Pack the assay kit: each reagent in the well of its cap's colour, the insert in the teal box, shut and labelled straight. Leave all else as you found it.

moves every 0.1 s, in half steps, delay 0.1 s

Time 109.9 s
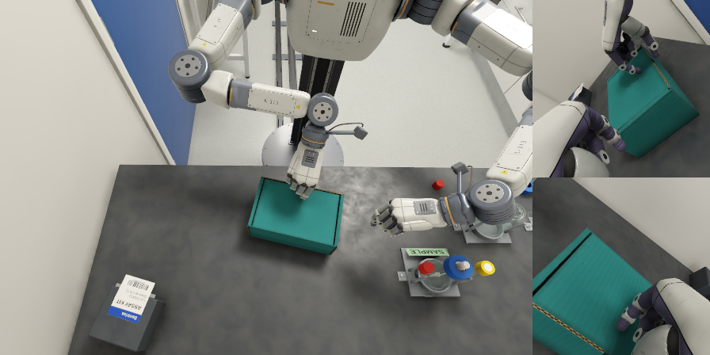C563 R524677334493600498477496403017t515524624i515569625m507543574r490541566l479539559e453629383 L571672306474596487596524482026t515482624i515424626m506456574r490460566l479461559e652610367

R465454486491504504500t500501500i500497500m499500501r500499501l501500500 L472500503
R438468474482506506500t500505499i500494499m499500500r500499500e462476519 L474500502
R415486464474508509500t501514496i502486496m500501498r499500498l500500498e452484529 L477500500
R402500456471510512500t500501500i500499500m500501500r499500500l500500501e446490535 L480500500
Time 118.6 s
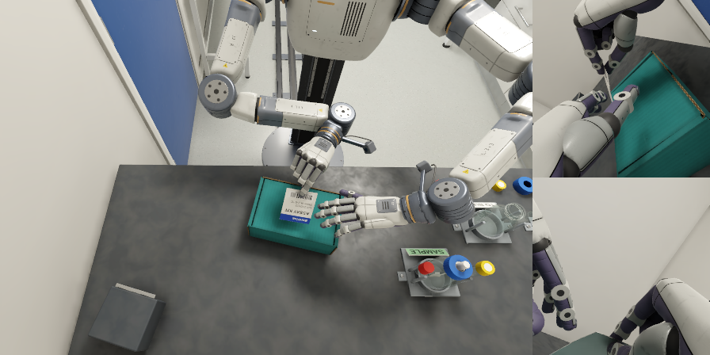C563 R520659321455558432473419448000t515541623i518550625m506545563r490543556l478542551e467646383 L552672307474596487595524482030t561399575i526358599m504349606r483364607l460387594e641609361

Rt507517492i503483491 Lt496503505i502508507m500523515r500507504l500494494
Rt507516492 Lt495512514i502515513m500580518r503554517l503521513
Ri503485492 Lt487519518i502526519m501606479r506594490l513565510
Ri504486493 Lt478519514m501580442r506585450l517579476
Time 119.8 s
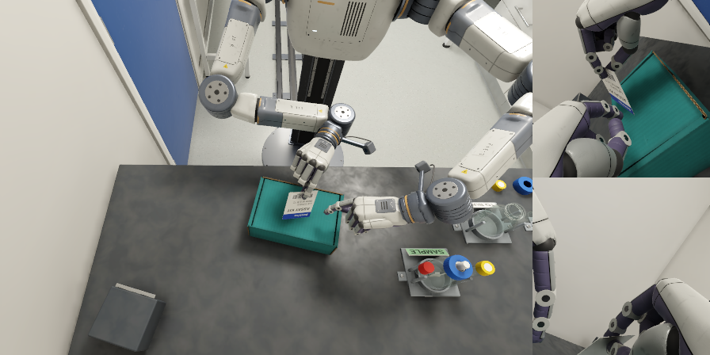C563 R520661322455558432473419448000t514541621i518549624m506545563r490543556l478542551e467649385 L550672307474596487595524482000t533422594i529390621m505460564r490462559l478463555e640610360

R500532507503500500500t509515495i503484493e505544524 L470506497
R503532510507500500500i503485493e505546526 L468506497
R502532513510500497500t510518493e506546528 L469508498
R504530512510500497500i503484493e509544528 L467508500
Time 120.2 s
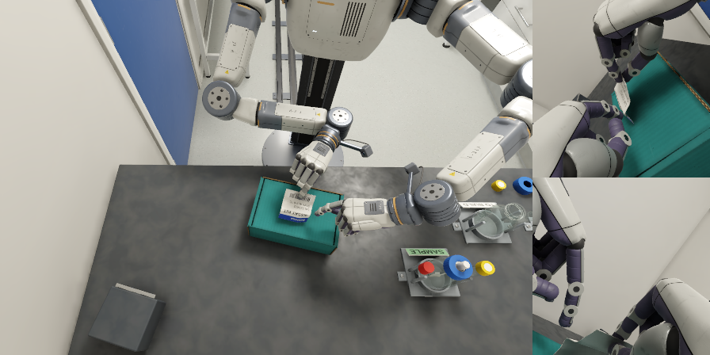C563 R520667323455561435472421445000t514540622i517549624m506545563r490543556l478542551e468658390 L544674306474596487595524482000t533422594i529390621m505460564r490462559l478463555e635610358

R504530512510500497500t509518494e510542530 L467512502
R504530512510500497500i503483492e511542532 L468516511
R503528510508500497500e509538528 L472518516
R502524509506500498500i503481491e508530524 L479518518
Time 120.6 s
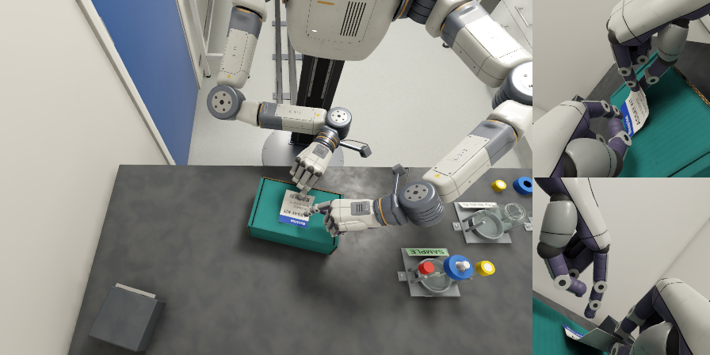C563 R521674326456567440471426439000t515541623i518550625m506545563r490543556l478542551e470667396 L537676307474596487595524482000t533422594i529390621m505460564r490462559l478463555e631611357

R501516504504500499500e505520516 L485512514
hold
L498502501
R500500500
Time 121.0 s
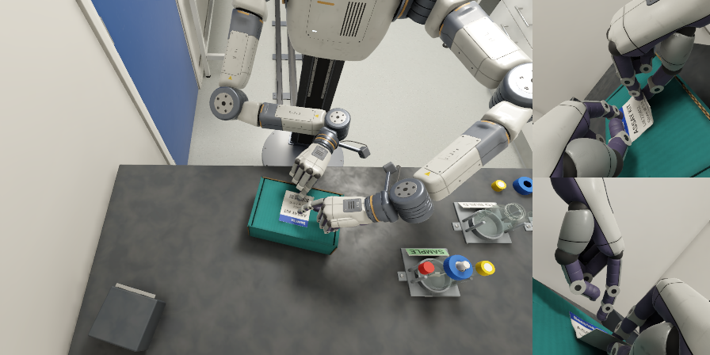C563 R521676327457568441471427438000t515541623i517550625m506545563r490543556l478542551e471669398 L535678309474596487595524482000t533422594i529390621m505460564r490462559l478463555e630612356

hold
hold
hold
L501504502
R500502497 L502508506
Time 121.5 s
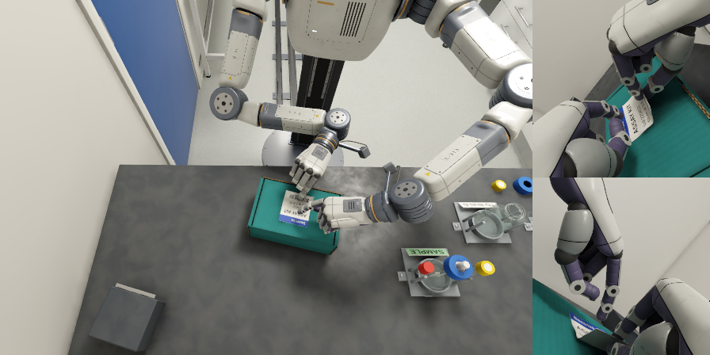C563 R521676327457568441471427438000t515541623i517550625m506545563r490543556l478542551e471669398 L535678309474596487595524482000t533422594i529390621m505460564r490462559l478463555e630612356

R500504497500502500500 L502512509
R499504496t510518492 L502514509
R500504497500502500500 L502518506
R500504497500502500500 L501522502
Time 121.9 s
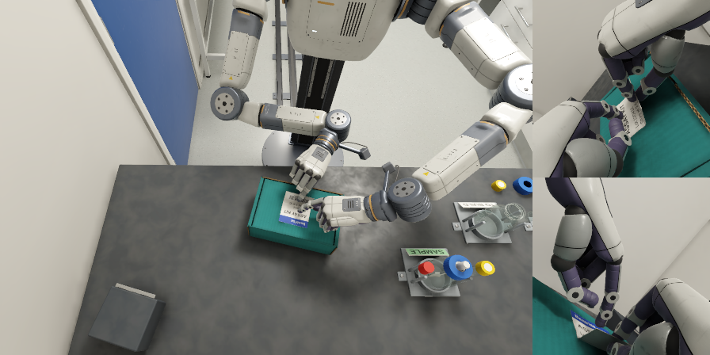C563 R521677326456568441470427438000t515541623i517550625m506545563r490543556l478542551e471669398 L536681311474596487595524482000t533422594i529390621m505460564r490462559l478463555e631613357

L500522500
L500520500
L500512500
hold
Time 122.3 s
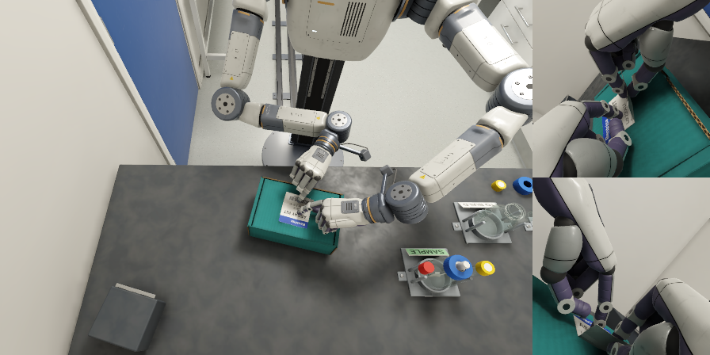C563 R521677326456568442470427438000t515541623i517550625m506545563r490543556l478542551e472669398 L536684311473595487595524482000t533422594i529388621m505460564r490462559l478463555e631616357

Li500502501
R499500498 Li500503501
hold
Rt505509497i501490496 L498506501
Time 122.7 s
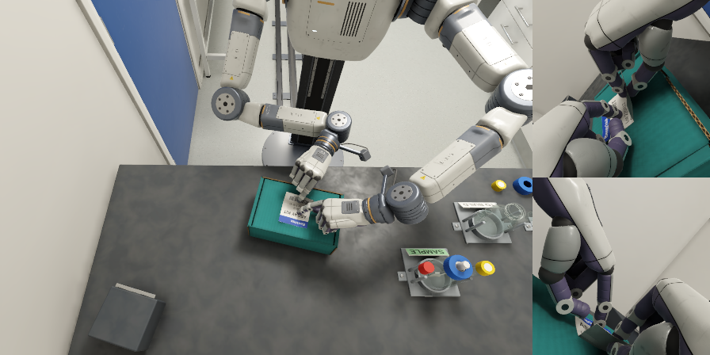C563 R521677326456568442470427438000t515541623i517550625m506545563r490543556l478542551e472669398 L536684311473595487595525482000t533422594i528388621m505460564r490462559l478463555e631616357

R500498500t500500501i500499500 L500508500i501504501
R500496500t500498500i500502500 L500510500
R501494502t501496500i500504500 L500512500i501505502
R502494503t501492500i499514501m500499503r500499502l500499501 L500512500
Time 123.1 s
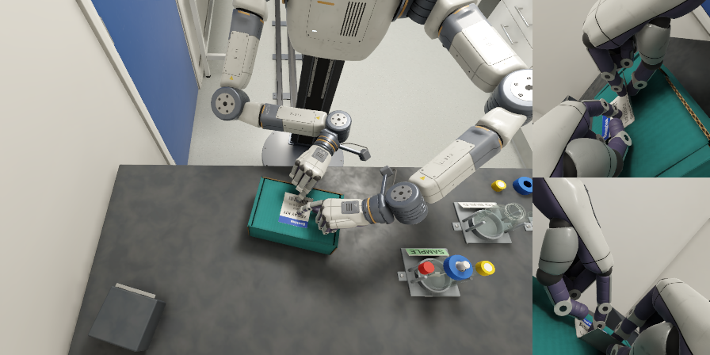C563 R521677326455568442470427438000t514537624i517551625m506545563r490543556l478542551e472669398 L536685310472595487595525482000t533422594i529388620m505460564r490462559l478463555e631617357

R504492509t501492499i499511500m500499505r501497503l500500503e505508506
R506494518t502494499i499507500m500499504r500498506l500499504e508518514 Li500507502
R510496527t501496499m500500507r500499504e514528525 Li499507503
R512498529l501498505e515530526 L500512500
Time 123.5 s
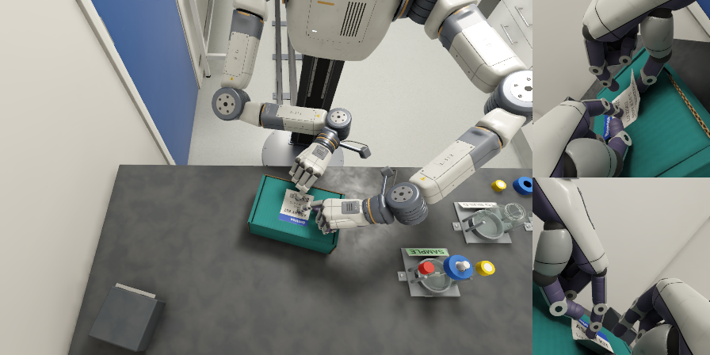C563 R521676329455568442470427439011t517527624i516562625m506544569r490540561l478541555e472672400 L536685311472595488595526481000t533422594i532387620m505460564r490462559l478463555e631617357

R510498527t499500500m500500505r500500502l501498503e514524525
R507498520t498501500r500500502l501499503e509516518 Li496510504
Rt497502500r500500502 Li495511504
R504498505t497502500r500500502
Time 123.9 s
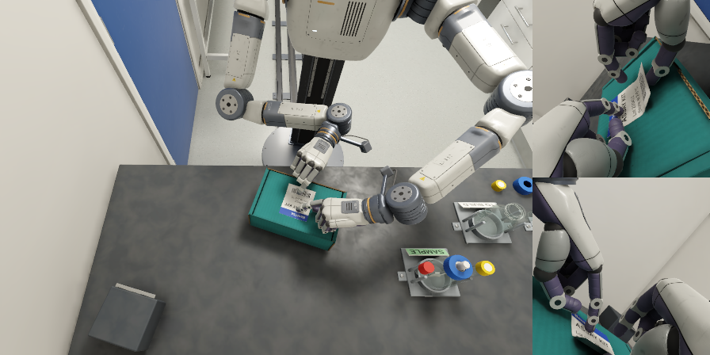C563 R522676332455568442470427439012t517527624i516562625m506544574r490540563l479539559e474676404 L536685311472595488595526481000t533422594i532386619m505460564r490462559l478463555e631617357

Rt496503500r500500502l500500501 Li494512504
R502500503r500500502 Li494513505
Rt496503499 Li494513505
R501498502t496502499 Li494513505
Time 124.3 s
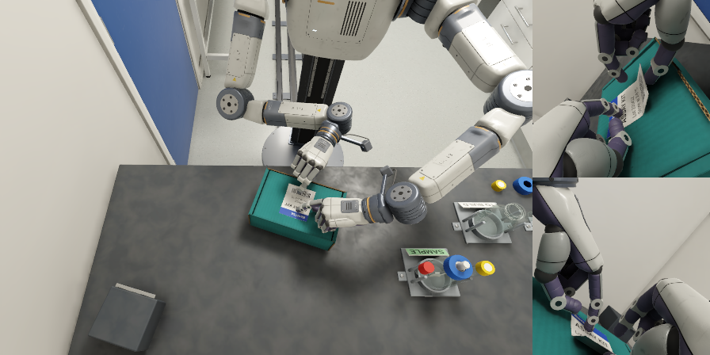C563 R523676333456568441470427439009t516529625i516562625m506544574r490540566l478539560e474676404 L535685312472595488595526481000t533422594i530387620m505460564r490462559l478463555e631617357

R501492504t496502499e507510510 Li494515505
R504486512e516520518
R508480521e521524524
R510480523t500502500e520520520 Li497515504
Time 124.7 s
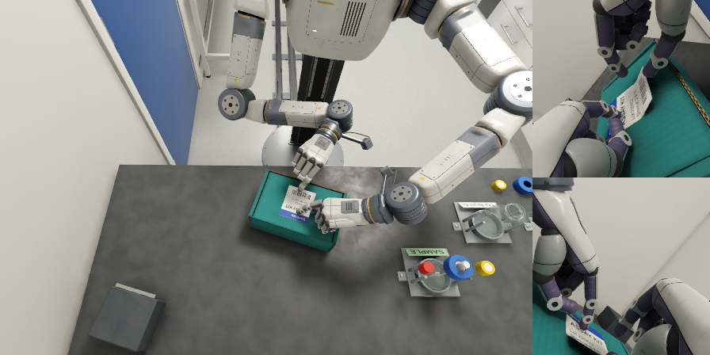C563 R523673335456568442469427438008t513531624i516562625m506544574r490540566l478539560e477679407 L535685311471595488595526481000t533422594i526389621m505460564r490462559l478463555e631617357

R506484515t502501500e515514516
R503494508e509510508
Li499514504
hold
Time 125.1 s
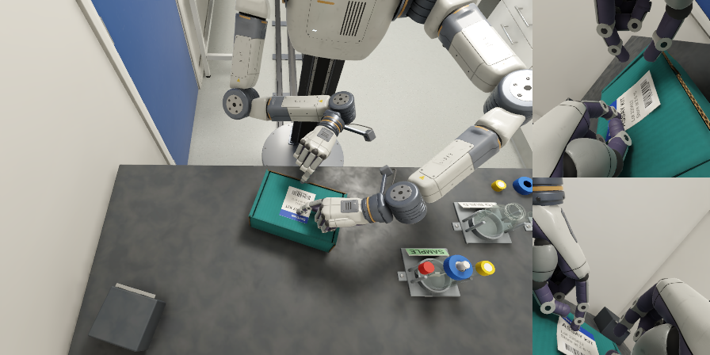C563 R524671338456568442470427438007t515532624i516562625m506544574r490540566l478539560e478681409 L535684311471595487595526481000t533422594i526390621m505460564r490462559l478463555e631617357

Li500514504
hold
Li500514504
Li501514504
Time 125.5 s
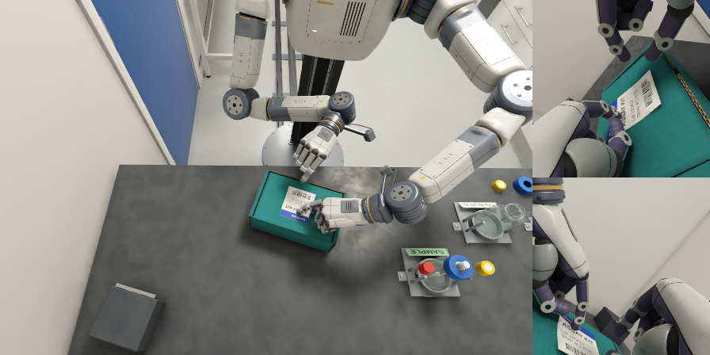C563 R524671337456568442470427439007t515532624i516562625m506544574r490540566l478539560e478681409 L535684311471595487595526482000t533422594i527390621m505460564r490462559l478463555e631617357

R502502496
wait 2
Li500514504
Li501514504
hold
R502494499t500487500i499513500e505502504 L504508495498504494500
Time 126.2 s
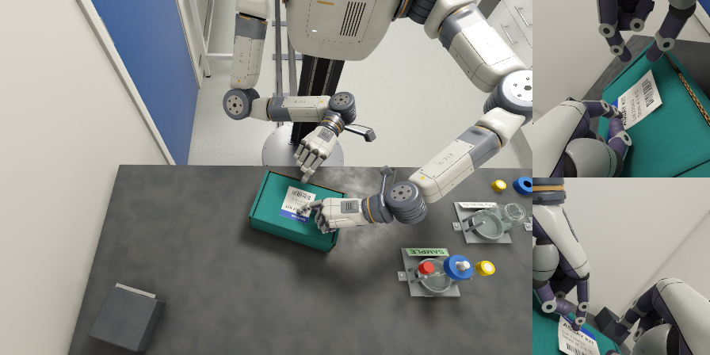C563 R524671337456568442470427438007t515532624i516562625m506544574r490540566l478539560e479681409 L535684311471595487595526482000t533422594i528390621m505460564r490462559l478463555e631617357

R501480502t500485500i499515500e516508511 L502498493498510491500
R497460510e516510511 L500490490496512485500i500514504
R487442522e516514515 L497484490494510479500
R473432538i500501500e510516520 L493482488494504472500
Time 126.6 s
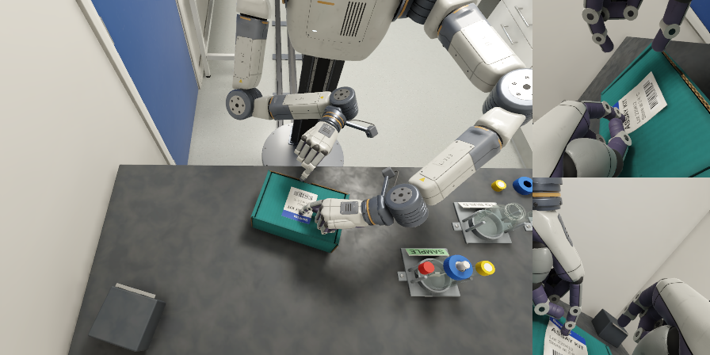C563 R524664339456568442470427438028t514517624i515577625m506544574r490540566l478539560e481683411 L535682310477597488595519476000t533422594i529397624m505460564r490462559l478463555e627613355

R460430553e508520534 L493480488492498466500i499508502
R450430563e508524541 L493486488492496469500i498507502
R445428566e509520536 L496498491492496476500i498504501
R448432561e512514526 L500510500496498485500i498501500
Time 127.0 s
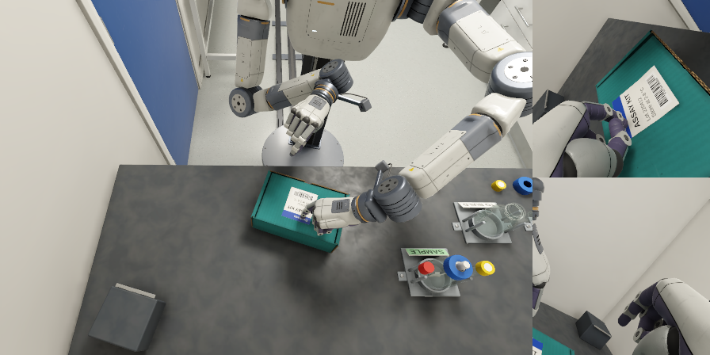C563 R514649351456568442470428438029t514517624i515577625m506544574r490540566l478539560e483687418 L534679308496599483597500477000t533422594i529402625m505460564r490462559l478463555e619603354

R457442550e521512522 L506516508i498499500
R472466529e518508514 L509520518i498498499
R487486512 L512520529i500498499
L512520536499500496500i502497499
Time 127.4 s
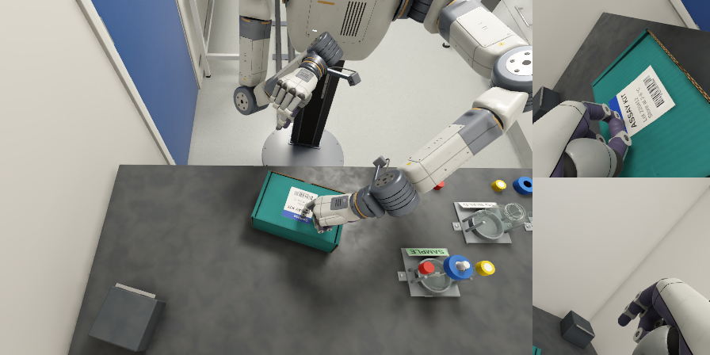C563 R508641358456568442470427438029t514517624i515577625m506544574r490540566l478539560e486688421 L536679310497598483597499478000t533422594i524398624m505460564r490462559l478463555e620600354

L512516539i503495499
L513516540i505495499
R500500497 L513514540i504496499
L514512539i504499499
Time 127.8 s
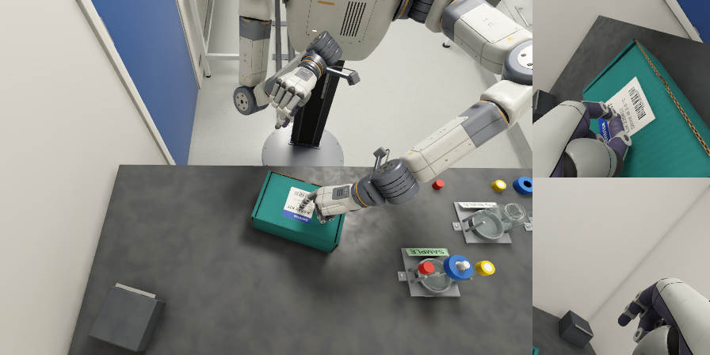C563 R508641358456568442470427438029t514517624i515577625m506544574r490540566l478539560e486689421 L538680317498598482598498478000t533422594i525388621m505460564r490462559l478463555e624597356

L514510539i505501500
L512508533i505503501
L508508524i505504502
L505508514i506505502
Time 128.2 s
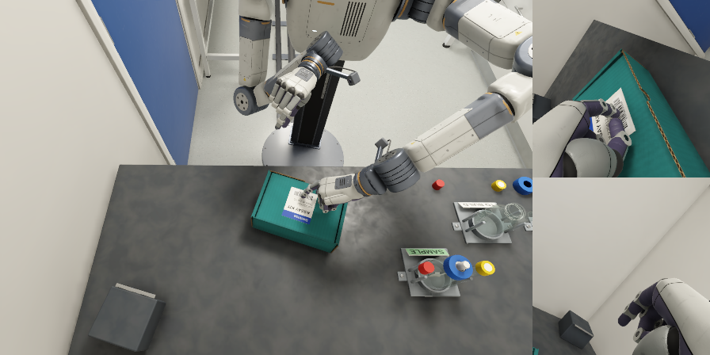C563 R508641358456568442470427438029t514517624i515577625m506544574r490540566l478539560e486688421 L540680323498598482598498478000t533422594i528385619m505460564r490462559l478463555e627594357

Li505507502
Li505507503
Li503508503
Li503508503
Li502509503
Li502509503
R500500500 Li501510503
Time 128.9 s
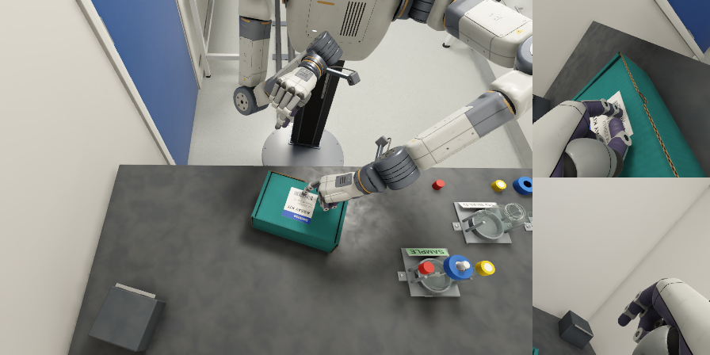C563 R508641358456568442470427438029t514517624i515577625m506544574r490540566l478539560e486688421 L540680324498598483598498478000t533422594i531388620m505460564r490462559l478463555e627594357

Li501511503
Li500511504
R500500500
Li500511504
L503510500
L503508500i499511503
L504502502
L505492504i499511503
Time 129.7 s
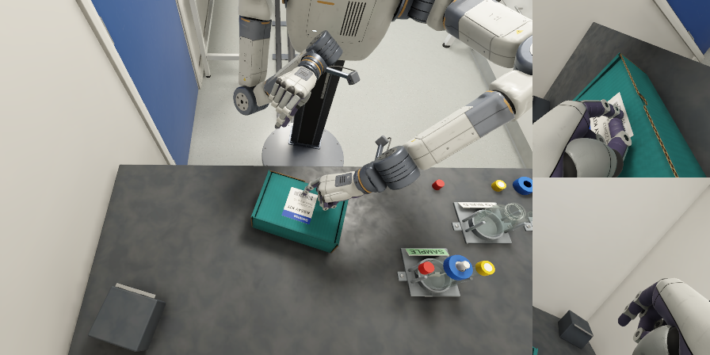C563 R508641359456568442470427438029t514517624i515577625m506544574r490540566l478539560e486689421 L540680324498599483597498478000t533422594i530391621m505460564r490462559l478463555e628594358

L511474504i499509503
L517456510i499507502
L534440512i500495499
L554432515i500491497
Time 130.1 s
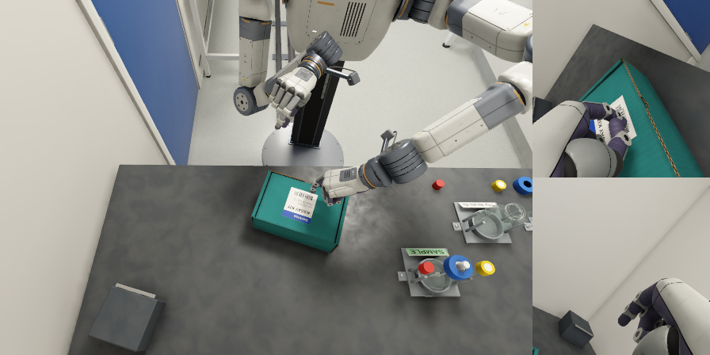C563 R508641358456568442470427438029t514517624i515577625m506544574r490540566l478539560e486689421 L544672326499598482597497477000t533422594i529400624m505460564r490462559l478463555e631588360

L570430517i500491497
L578430517
L576434518
L569440516i500499500e572496546
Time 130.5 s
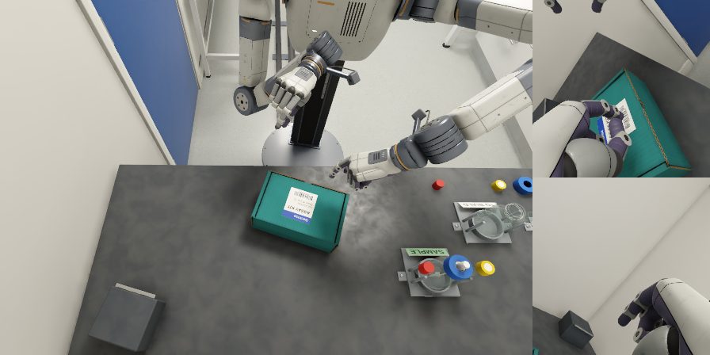C563 R508641358456568442470427438029t514517624i515577625m506544574r490540566l478539560e486688421 L558658329499598482597497478000t533422594i529391621m505460564r490462559l478463555e646582370

L551454512e555504536
L536470505
L517486502
L506496501
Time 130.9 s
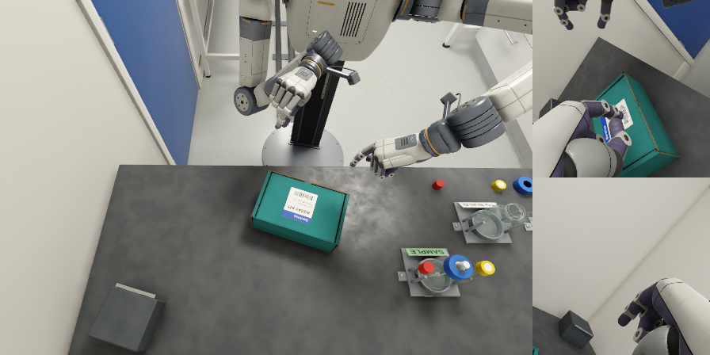C563 R508641359456568442470427438029t514517624i515577625m506544574r490540566l478539560e486689421 L566651331499598482597497477000t533422594i529390621m505460564r490462559l478463555e654582376

hold
R500500500
hold
Lt500502502i499500500
Lt499515515i496501501m500500501
Lt493547531i491502502m501499505r500500502l501500501
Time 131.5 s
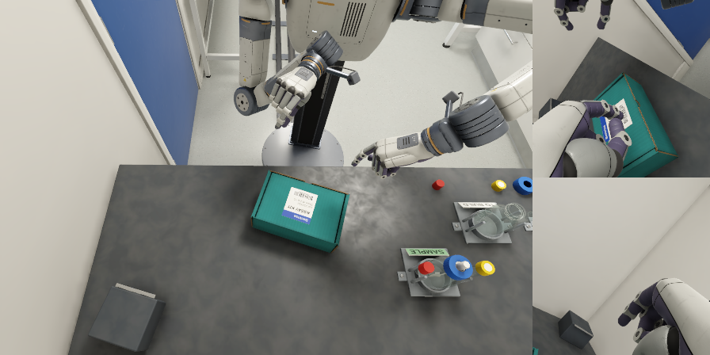C563 R508641358456568442470427438029t514517624i515577625m506544574r490540566l478539560e486689421 L566651331500598482597496477000t533423596i528390621m505460564r490462559l478463555e654582376

Lt488573528i491504502m501499506r500499505l501499503
Lt486571514i492504502m501498508
Lt488547499i495503500l501500502
Lt493523495i497501500m500498504l500500501
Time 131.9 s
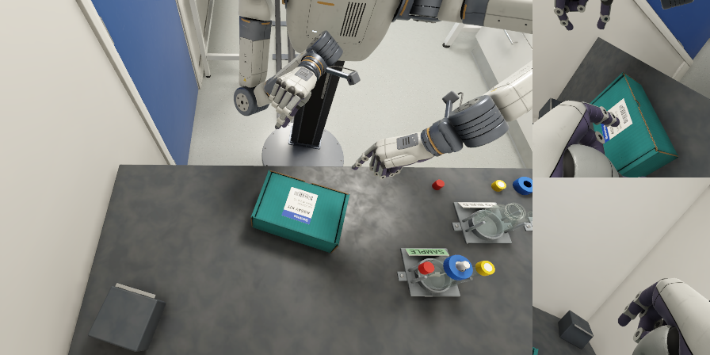C563 R508641358456568442470427438029t514517624i515577625m506544574r490540566l478539560e486689421 L566651331500598482597496477056t520497627i518394624m506458572r490461563l479462557e654582376

Lr500499501l500500501
Lt499504499
Lr500499501l501499501
Lr500499501
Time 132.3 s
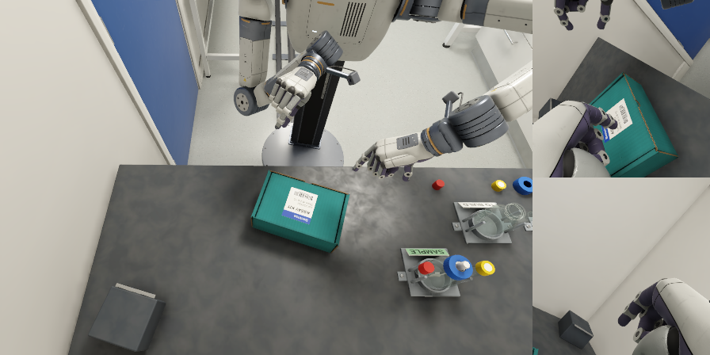C563 R508641358456568442470427438029t514517624i515577625m506544574r490540566l478539560e486689421 L566651331500598482597496477072t515512623i516394623m506457574r490461564l478462558e654582376

Lr500499501
Ll500500501
Lr500500501
hold
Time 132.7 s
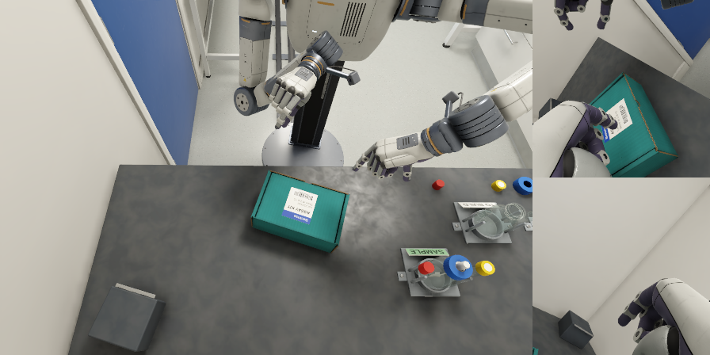C563 R508641358456568442470427438029t514517624i515577625m506544574r490540566l478539560e486689421 L566651331500598482597496477072t515513623i516394623m506457574r490460566l479461560e654582376

hold
hold
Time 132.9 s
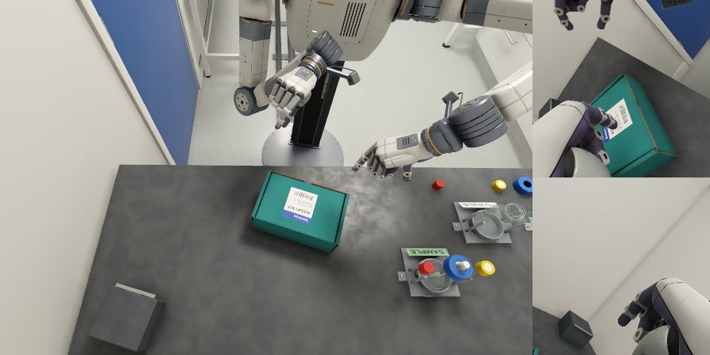C563 R508641358456568442470427438029t514517624i515577625m506544574r490540566l478539560e486689421 L566651331500598482597496477072t515513623i516394623m506457574r490460566l479461560e654582376

hold
hold
hold
hold
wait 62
done
